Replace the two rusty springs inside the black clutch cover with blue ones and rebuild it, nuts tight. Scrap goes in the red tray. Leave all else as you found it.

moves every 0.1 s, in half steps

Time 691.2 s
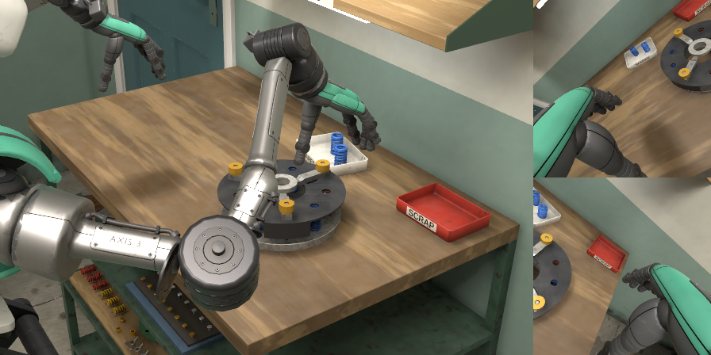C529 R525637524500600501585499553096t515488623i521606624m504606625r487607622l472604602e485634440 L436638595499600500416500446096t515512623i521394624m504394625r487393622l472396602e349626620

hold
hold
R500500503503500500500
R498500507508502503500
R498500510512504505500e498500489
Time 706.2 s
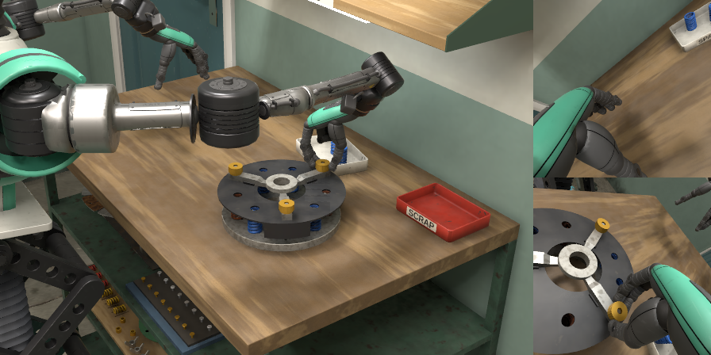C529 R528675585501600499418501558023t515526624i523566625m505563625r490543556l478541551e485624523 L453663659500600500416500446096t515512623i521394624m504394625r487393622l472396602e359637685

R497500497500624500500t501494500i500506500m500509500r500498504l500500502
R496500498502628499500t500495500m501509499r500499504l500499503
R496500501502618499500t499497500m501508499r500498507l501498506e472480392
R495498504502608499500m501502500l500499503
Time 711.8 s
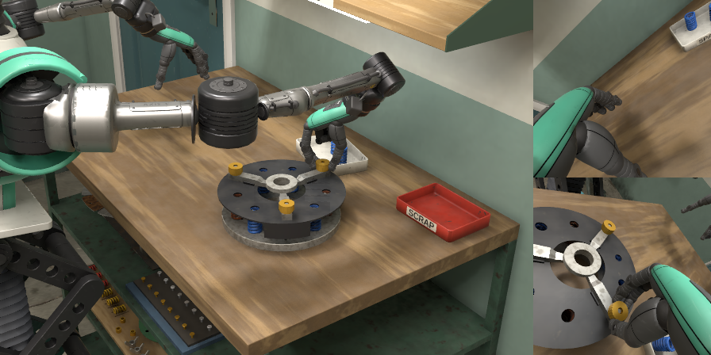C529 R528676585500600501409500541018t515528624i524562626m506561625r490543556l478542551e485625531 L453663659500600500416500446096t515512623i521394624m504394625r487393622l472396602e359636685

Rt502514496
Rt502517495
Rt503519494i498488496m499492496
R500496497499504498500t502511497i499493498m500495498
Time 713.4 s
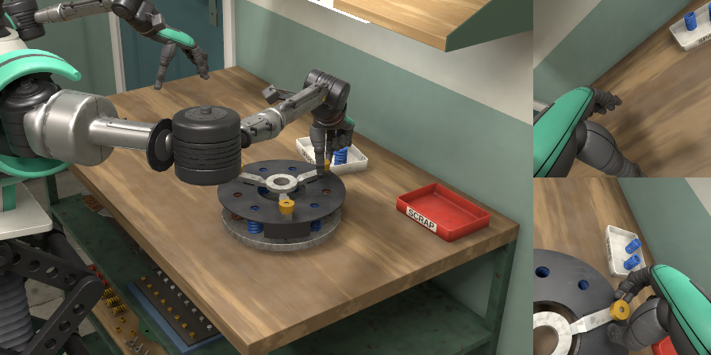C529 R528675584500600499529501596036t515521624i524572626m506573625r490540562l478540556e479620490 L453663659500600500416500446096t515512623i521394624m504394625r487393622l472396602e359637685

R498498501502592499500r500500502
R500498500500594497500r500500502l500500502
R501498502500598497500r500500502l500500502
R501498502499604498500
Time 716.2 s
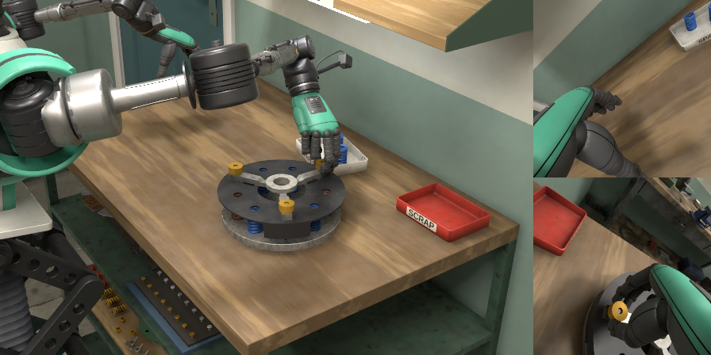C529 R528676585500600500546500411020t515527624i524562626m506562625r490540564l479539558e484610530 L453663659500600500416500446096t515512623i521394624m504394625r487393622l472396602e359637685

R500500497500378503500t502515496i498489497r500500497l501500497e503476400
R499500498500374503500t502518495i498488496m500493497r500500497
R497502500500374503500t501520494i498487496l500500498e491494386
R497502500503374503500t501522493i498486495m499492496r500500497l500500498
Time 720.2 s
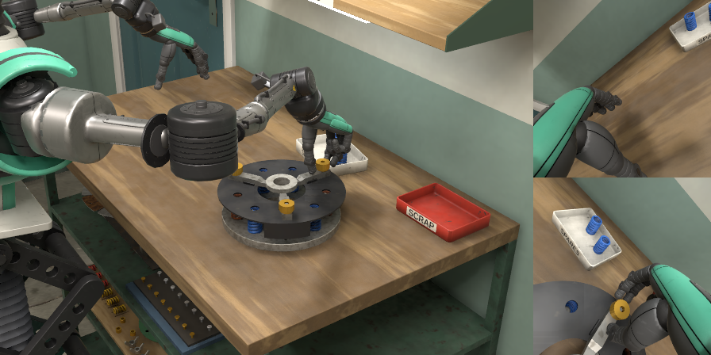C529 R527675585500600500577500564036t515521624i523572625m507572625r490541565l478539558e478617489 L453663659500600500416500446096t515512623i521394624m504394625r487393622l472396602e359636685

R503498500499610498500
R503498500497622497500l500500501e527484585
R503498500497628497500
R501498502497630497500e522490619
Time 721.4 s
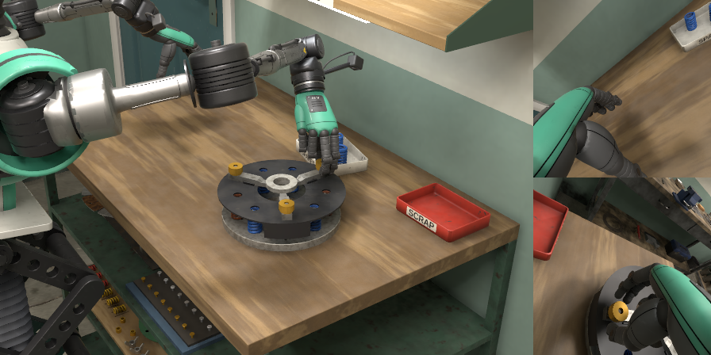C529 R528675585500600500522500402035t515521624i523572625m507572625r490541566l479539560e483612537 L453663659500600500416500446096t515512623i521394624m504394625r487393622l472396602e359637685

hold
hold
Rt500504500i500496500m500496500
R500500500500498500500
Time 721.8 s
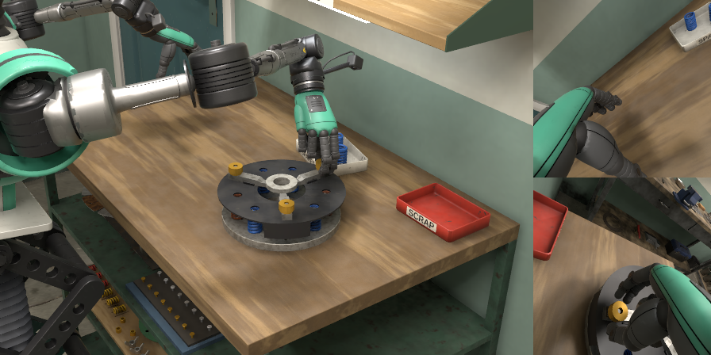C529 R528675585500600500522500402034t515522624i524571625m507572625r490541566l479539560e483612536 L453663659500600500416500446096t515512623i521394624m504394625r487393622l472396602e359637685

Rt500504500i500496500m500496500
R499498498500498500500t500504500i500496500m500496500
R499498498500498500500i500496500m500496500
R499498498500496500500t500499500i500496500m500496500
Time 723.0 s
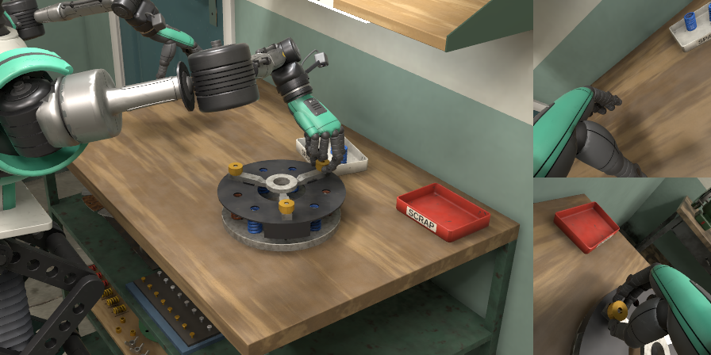C529 R528675585500600500579500438019t515528624i524563625m506561624r490541563l479539557e484608520 L453663659500600500416500446096t515512623i521394624m504394625r487393622l472396602e359636685

R498502501501374502500t502520494i498488496m500491496r500500497l501500498e491496386
R497502500500374503500l501500498
R496502501501376504500i498487496m500492497r500500497l500500498
R496502501503378503500r500500497l500500498e478522413 Le501500502
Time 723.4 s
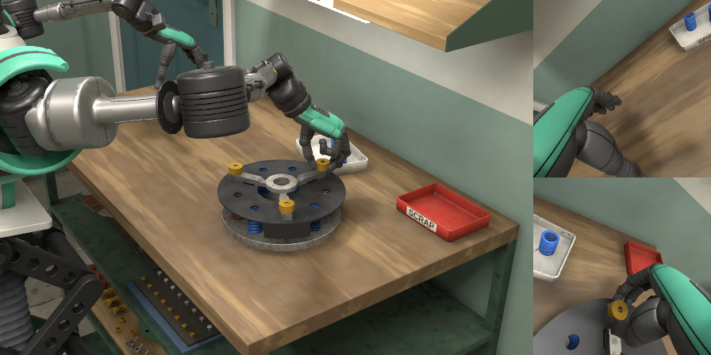C529 R528675585500600499598500520018t515529624i524563625m506561624r490540561l479539555e481609499 L453663659500600500416500446096t515512623i521394624m504394625r487393622l472396602e359636685

R494502502503390503500
R493502501503402503500r500501497l500501498
R493504501501410504500
R493504501501414504500
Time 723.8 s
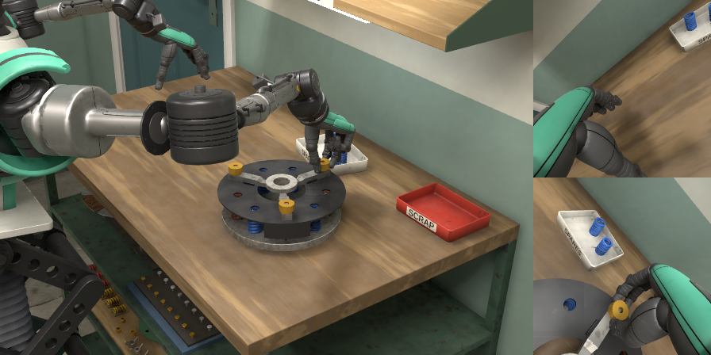C529 R528675585501600500561500579018t514529624i524563625m506561625r490541557l479540553e478613489 L453663659500600500416500446096t515512623i521394624m504394625r487393622l472396602e359636685

R493502501500416503500r500501499l500501499
R493502501500414503500e514546522
R494502500500402506500
R493502498500390506500t504519494r499501499l500501499
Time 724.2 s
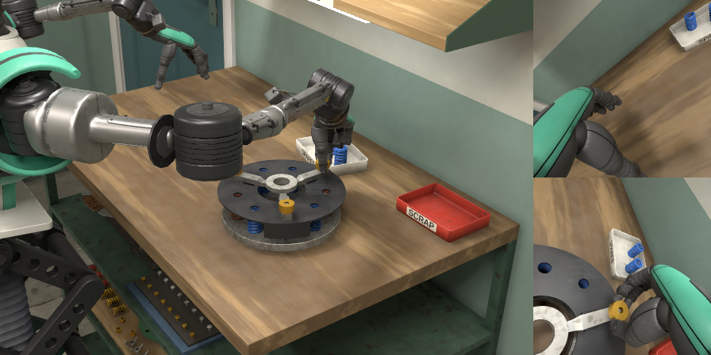C529 R529675585502600499505501600018t514529624i524563625m506561625r490542557l478541552e480620493 L453663659500600500416500446096t515512623i521394624m504394625r487393622l472396602e359636685

R493502498500380506500
R494500500500376506500
R496500498500374506500
R496498498500378506500
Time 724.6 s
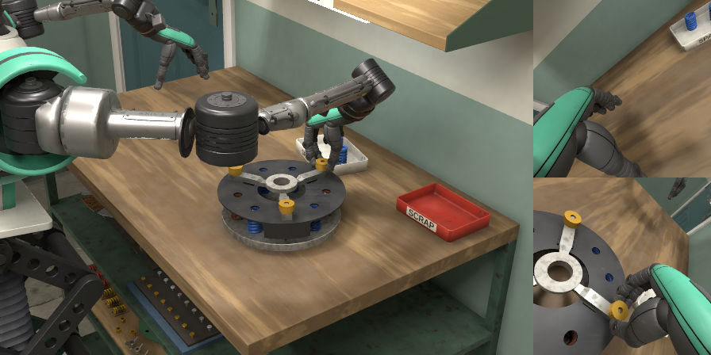C529 R528675585501600500429501571018t514529624i524563625m506561624r490543556l478542551e485624516 L453663659500600500416500446096t515512623i521394624m504394625r487393622l472396602e359636685

R495496497500412503500
R495496497498458501500
Rt505520494r500501500
hold
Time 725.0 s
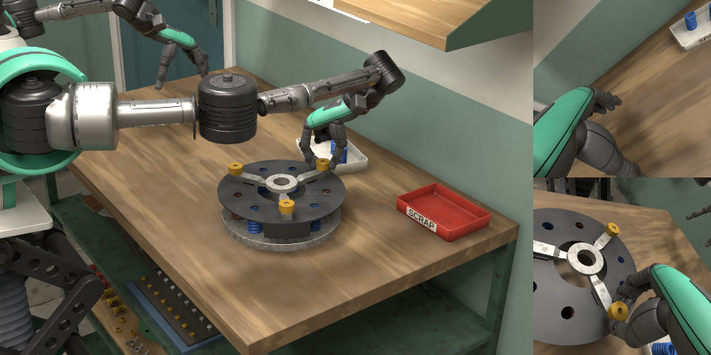C529 R528675585500600500407500538018t514528624i524562625m506560624r490543556l478542551e484625533 L453663659500600500416500446096t515512623i521394624m504394625r487393622l472396602e359636685

R497498497500500500500
hold
hold
R497496497500506500500t503514496i498492497m500495498
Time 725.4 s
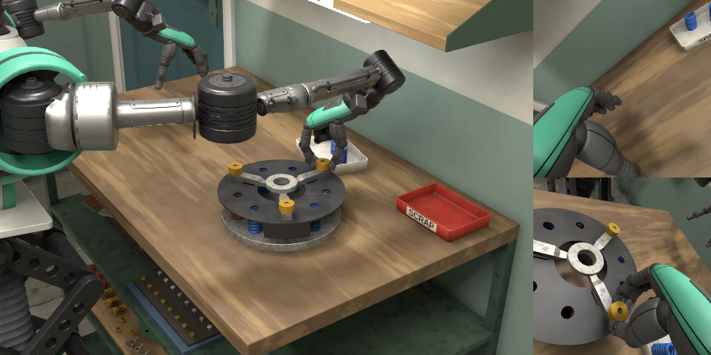C529 R528675585500600500407500537018t514528624i524562625m506560624r490543556l478542551e484625533 L453663659500600500416500446096t515512623i521394624m504394625r487393622l472396602e359636685

R497496497500510500500t501503499i500498499m500499499
R499494498500516500500t500499500i500501500m500501500
R499494498500528500500t501499500i500502500m500501500e507492457
R499498498499566498500t501499500i500502500m500502500
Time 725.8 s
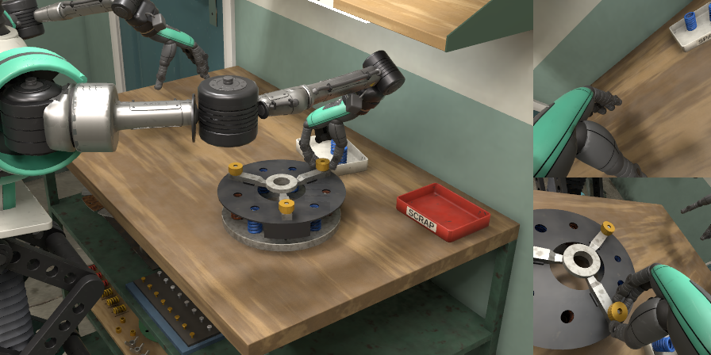C529 R528675585500600500412500547022t513526624i524563625m506562625r490543556l478542551e485624529 L453663659500600500416500446096t515512623i521394624m504394625r487393622l472396602e359636685

R500502497499604498500t501498500i500503500m500502500
R499500498502626499500t501494500i500507500m500508500r500499502l500499501e488492343
R497498497502628499500t501495500i500507500m500509500r500498505l501497503
R496498501504620499500t501498500m500508500r500499504l500499504
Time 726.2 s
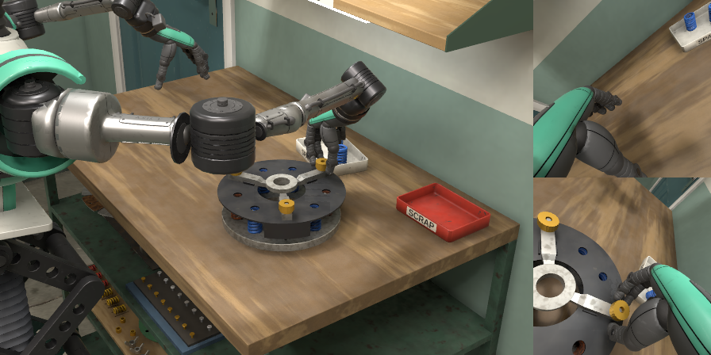C529 R528675584501600498468502595033t514521624i524570625m506569625r490542558l478541552e483623502 L453663658500600500416500446096t515512623i521394624m504394625r487393622l472396602e359636685

R495498504504610499500m500503500r500497504l501499503e473480417
R495498504503602497500r500498504l500501504
R497496503502596499500l501499504
R498498501502592499500l501499504
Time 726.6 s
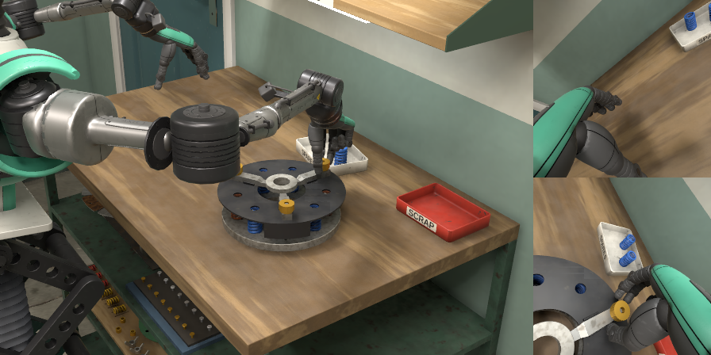C529 R528675585500600499538501592036t515521624i524572625m506573625r490539563l478540557e478619490 L453663659500600500416500446096t515512623i521394624m504394625r487393622l472396602e359636685

R498498501502594499500r500500502
R500498500500596497500
R501498502500600497500
R501498502499610498500r500501501
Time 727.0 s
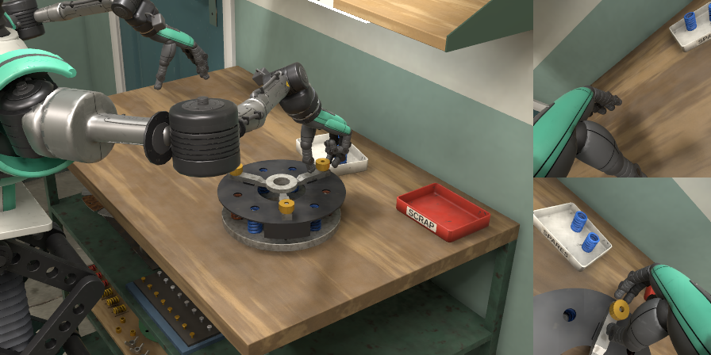C529 R528675585500600500587500550036t515521624i524572625m506573625r490539565l479539559e479616491 L453663659500600500416500446096t515512623i521394624m504394625r487393622l472396602e359636685

R501498502497622497500e525482584
R501496502497628497500
R500496500497630497500
R497500500499630498500e514504623
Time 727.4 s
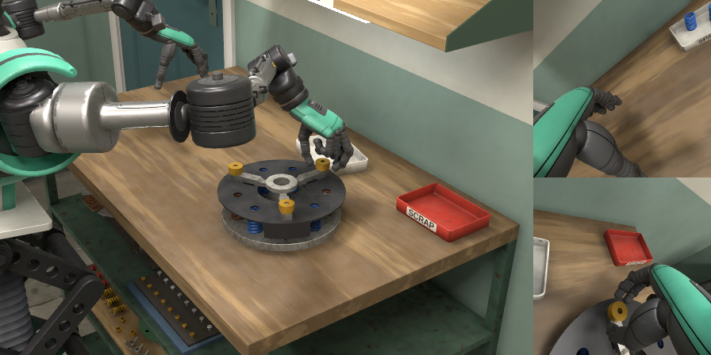C529 R528674585500600501595500467036t515521624i524572625m506573625r490540566l479539559e484615510 L453663659500600500416500446096t515512623i521394624m504394625r487393622l472396602e359636685

R498502501496628498500
R497504500497628500500e495496622
R496504501498620501500e484480612
R498496501499580498500
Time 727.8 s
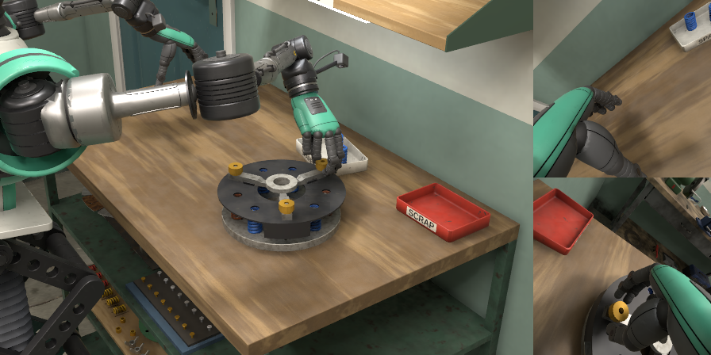C529 R528676585500600500536500407036t515521624i524572625m506573625r490540566l479539559e484613532 L453663659500600500416500446096t515512623i521394624m504394625r487393622l472396602e359636685

hold
R499498498500506500500
R499500498
hold
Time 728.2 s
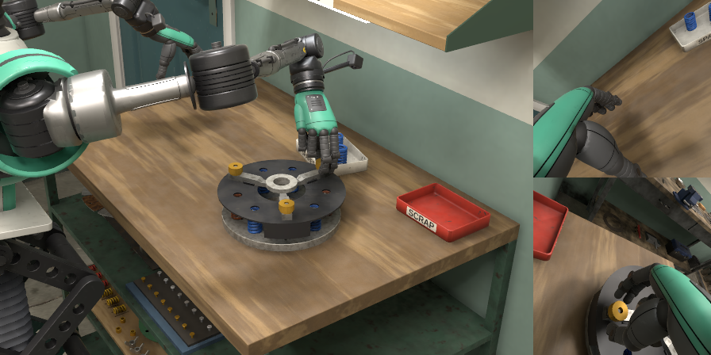C529 R528675585500600500521500402036t515521624i524572625m506573625r490540566l479539559e483613536 L453663659500600500416500446096t515512623i521394624m504394625r487393622l472396602e359636685

hold
Rt500505500i500495500m501496500
hold
R500500497500498500500m500496500
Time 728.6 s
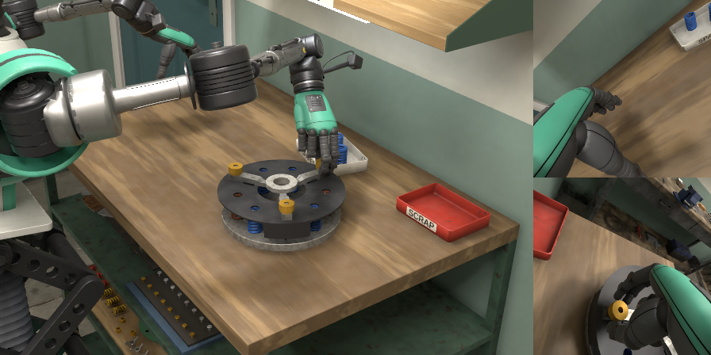C529 R528675585500600500522500402029t515525624i524568625m507570625r490540566l479539559e483613536 L453663659500600500416500446096t515512623i521394624m504394625r487393622l472396602e359636685

Rt500504500i500495500m500496500
R499500498500498500500i500495500m500496500e499492498
R499498498500496500500t500499500i500495500m500496500
R499498498500494500500m500495500
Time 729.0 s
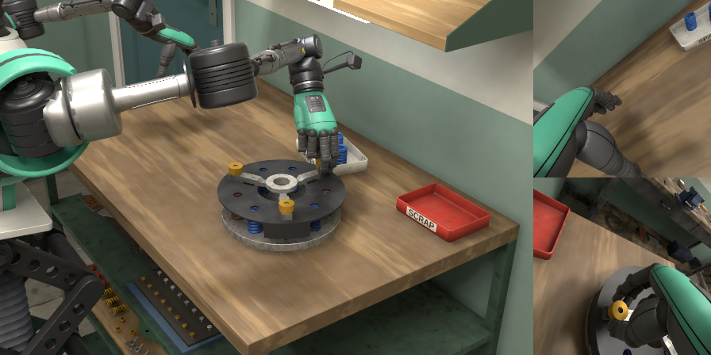C529 R528675585500600500524500403023t515526625i524564626m506565625r490540566l479539559e483612536 L453663659500600500416500446096t515512623i521394624m504394625r487393622l472396602e359636685

R500500500498492501500i499500500
R500500500498484501500m500495500
R500500500500470500500t500501500i500499500m499500500
R500500500501434502500t500509498i499494498m500497498r500500499l500500499
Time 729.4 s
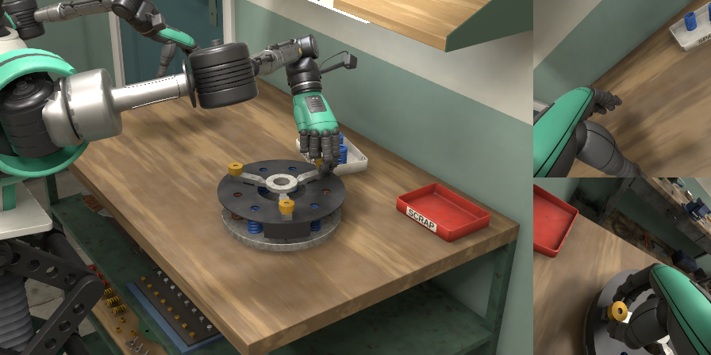C529 R528675585500600500535499406023t515525624i524564626m506562625r490540566l479539559e483611533 L453663659500600500416500446096t515512623i521394624m504394625r487393622l472396602e359636685

R500500500501400502500t501514497i499492498m500495498r500500497l500500497e504472417
R500500500501378502500t501511497m500495498l501500497
R499500498501374502500t501512497i499492498m500495498r500500497e496480389
R497502500501374504500t501515496i499491497m500494497r500500497l501501497
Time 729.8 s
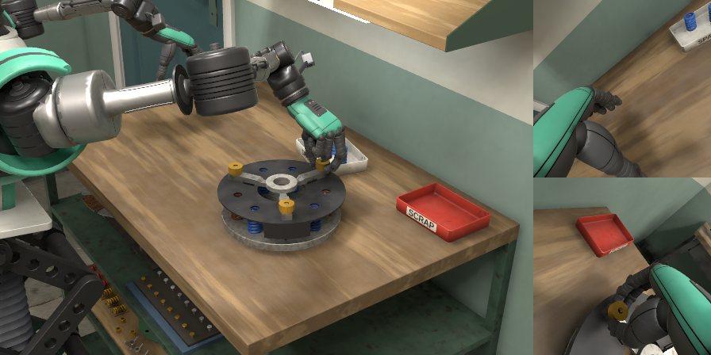C529 R528675585500600500590500457019t515527624i524563626m506561625r490540563l479539557e483607515 L453663659500600500416500446096t515512623i521394624m504394625r487393622l472396602e359636685

R496502501501374504500t501517495i499490496m500493497
R496502501501376504500t501518495i498488496m499492497r500500497e480520395 Le501500502
R494502500503378503500t502520494i498487496m499490496r500501497l500500498
R494502500501390502500t502519494l500500498
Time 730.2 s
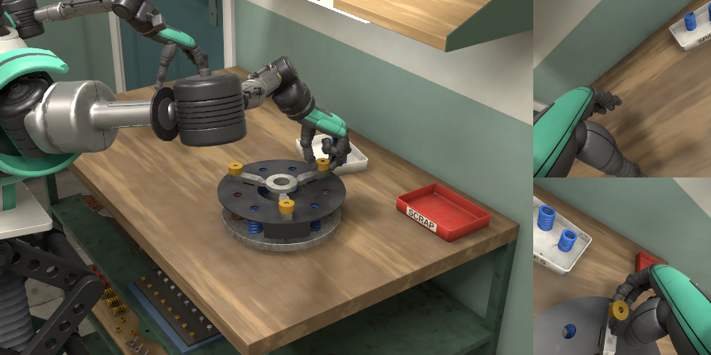C529 R528675585500600499592500540018t515529624i524564625m506561625r490540559l479540554e480610495 L453663659500600500416500446096t515512623i521394624m504394625r487393622l472396602e359636685

R494502500501402502500i498485496r500501497l500500498e489518460
R496502501501410504500i497485495l500501498
R494502500501414504500
R494502500501416504500r499501499
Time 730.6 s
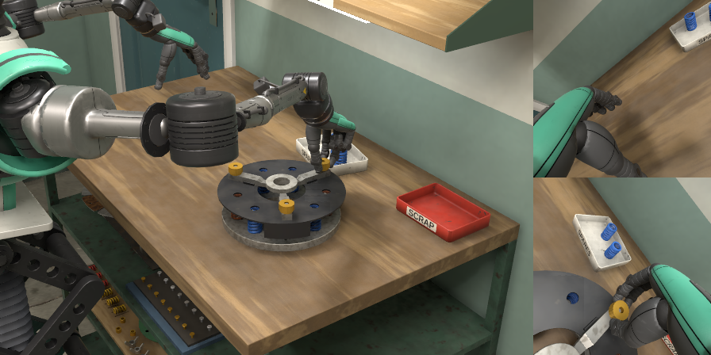C529 R528675585501600500549500587018t514529624i524563626m505562625r490541557l479541551e478613489 L453663659500600500416500446096t515512623i521394624m504394625r487393622l472396602e359636686

R494502500501414504500e513550518
R494502500500402506500
R494502500500392506500r500502499l500501500
R494498500500382506500
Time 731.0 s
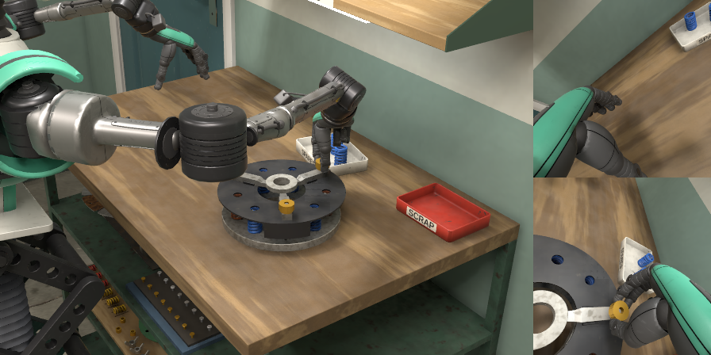C529 R528675585501600499486501599018t514529624i523563625m505561625r490542556l478541551e482621497 L453663659500600500416500446096t515512623i521394624m504394625r487393622l472396602e359636686

R496496498501376504500
R497492500501374504500
R499490498500378503500e500498664
R496490498500412503500e491492630
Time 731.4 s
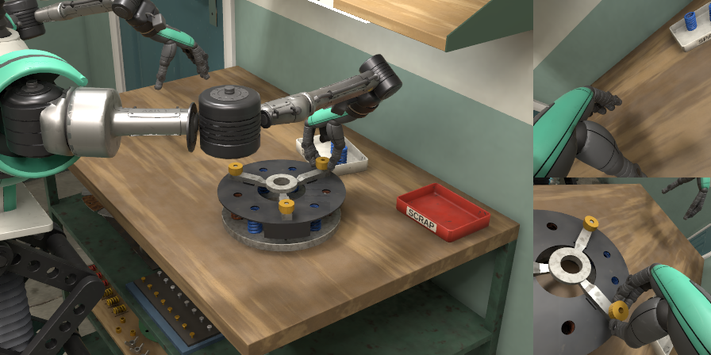C529 R528675585500600500416500555018t514529624i523563625m505561625r490543556l478542551e486624524 L453663659500600500416500446096t515512623i521394624m504394625r487393622l472396602e359636686

R496492498500456500500
hold
Rt504521493i499488496m500492496
R499498498
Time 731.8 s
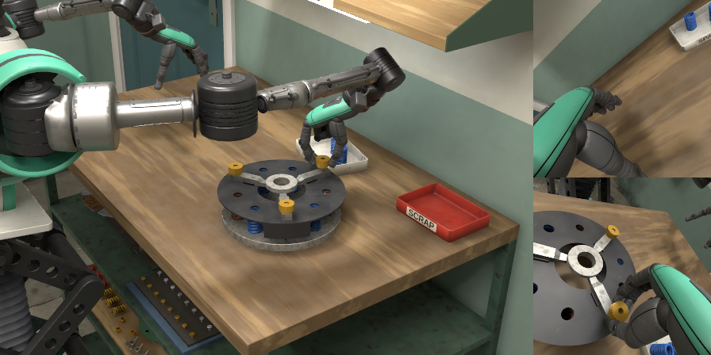C529 R528674585500600501407500537018t514528624i524562625m505560624r490543556l478542551e485623532 L453663659500600500416500446096t515512623i521394624m504394625r487393622l472396602e359636686

R499496498
R499492498
R502482493500506500500
R508468482500522500500
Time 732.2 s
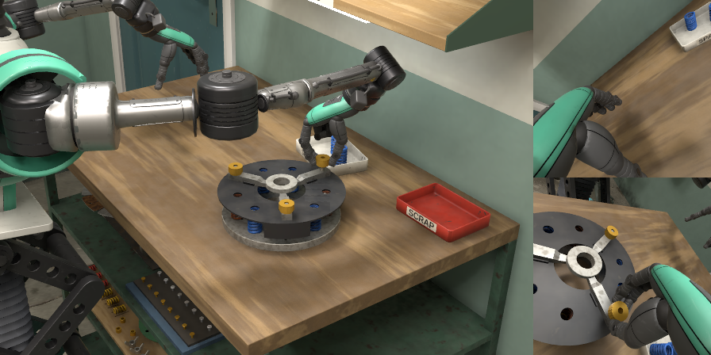C529 R528673585500600500407500538018t515528624i525562625m506560624r490543556l478542551e485623532 L453663659500600500416500446096t515512623i521394624m504394625r487393622l472396602e359636686

R518464466499542498500
R532474443499566498500
R545490424500582500500
R553498411500590500500e485498370
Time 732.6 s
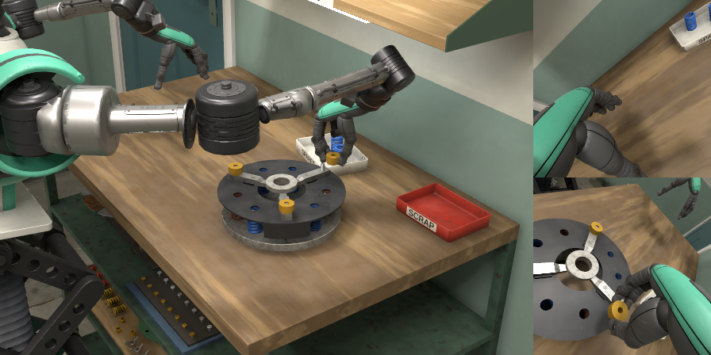C529 R534668574500600499430501571018t515528624i525562625m506560624r490543556l478542551e485622514 L453663659500600500416500446096t515512623i521394624m504394625r487393622l472396602e359636686

R551502410502590499500e477496377
R550504411502590499500e469498386
R548516415502590499500e462504395
R545534421499590498500e459508408
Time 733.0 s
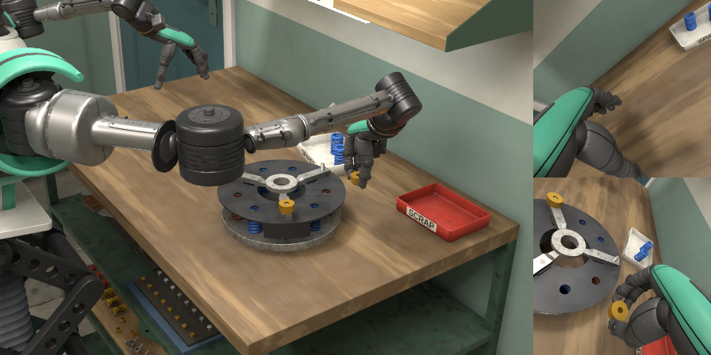C529 R544669556500600500486500599018t515528624i525562625m506560624r490543556l478542551e479621491 L453663659500600500416500446096t515512623i521394624m504394625r487393622l472396602e359636685

R540552430499590498500i497487495m500493497e460512421
R532572445499592498500e465512435
R521586460499590498500
R510588478499580498500
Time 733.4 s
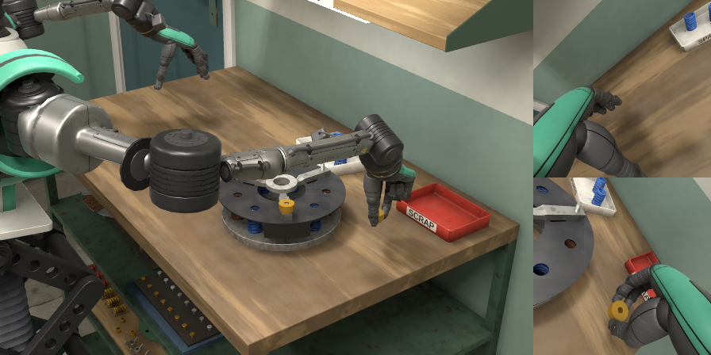C529 R551682544500600500547501588018t515528624i524562625m506560624r490543556l478542551e472624478 L453663659500600500416500446096t515512623i521394624m504394625r487393622l472396602e359636686

R505578490500564497500
R502560499500536497500
R498542501
R498522501500502500500
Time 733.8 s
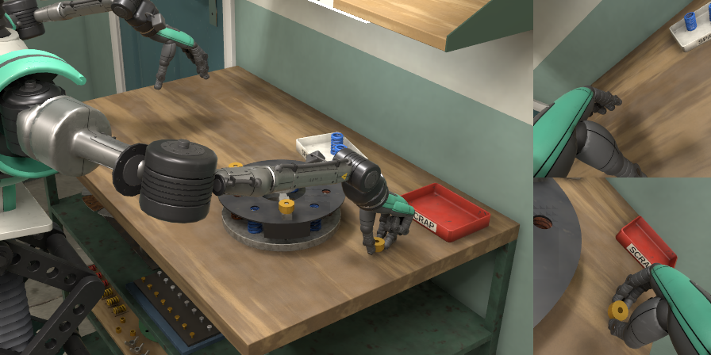C529 R551694544501600501571499571018t515528624i524562625m506560624r490543556l478542551e470626476 L453663659500600500416500446096t515512623i521394624m504394625r487393622l472396602e359636686

hold
hold
hold
R499510498t503514497i499492498m500496499
R499508498t501503500i500498500m500499500
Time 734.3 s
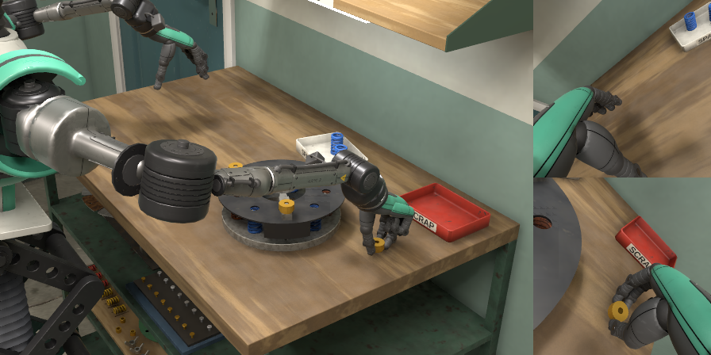C529 R551694544501600501571499570018t515528624i524562625m506560624r490543556l478542551e470626476 L452663659500600500416500446096t515512623i521394624m504394625r487393622l472396602e359636686

R499506498t500499500i500501500m500501500
R499504498t500499500i500502500m500501500
R499498498t500499500i500503500m500502500
R500488500498500501500t500498500i500503500m500503500
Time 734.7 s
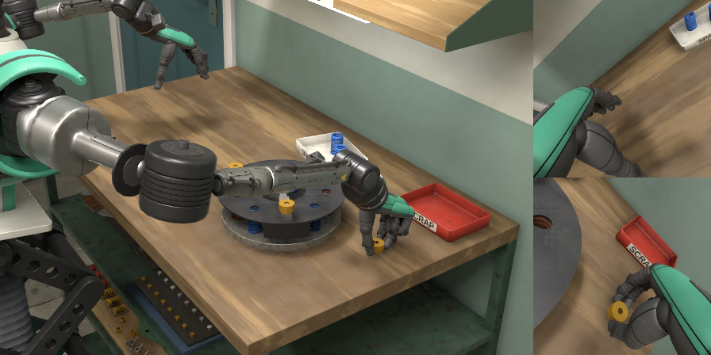C529 R551694543500600501571499571022t515525624i524563625m506562625r490543556l478542551e470626476 L453663659500600500416500446096t515512623i521394624m504394625r487393622l472396602e359636686

R500466500497510500500t500494500i500508500m500509500r500499502l500499501
R497442503497522500500t500489500i500513500m500515500r500496504l500500503
R488422508500538500500t500491500r500499505l500499503
R478410514500554500500t500495500m500508500r500499503l501498506
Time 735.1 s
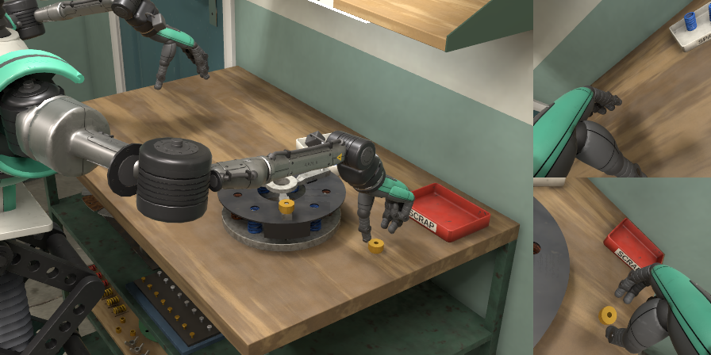C529 R550685544500600500580500560044t515516624i524576625m506575625r490541559l478541553e469624474 L453663659500600500416500446096t515512623i521394624m504394625r487393622l472396602e359636686

R457408527497568500500r500501505
R436414540497576500500l500500503e505476506
R413436552499578498500l500500502
R400460558499580498500r500500502
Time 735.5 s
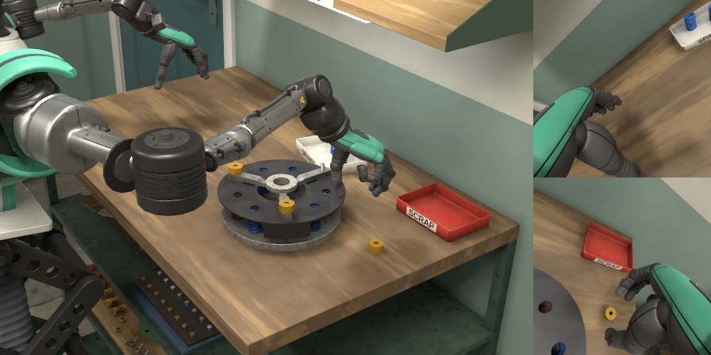C529 R539668551500600500599500515048t515515624i524578625m506578625r490541564l478540558e469620474 L453663659500600500416500446096t515512623i521394624m504394625r487393622l472396602e359636686

R391484563497580500500
R389494565497580500500r500499501e552476587
R389500565497578500500r500499501l501500501e552474606
R389500565498578501500e547474618
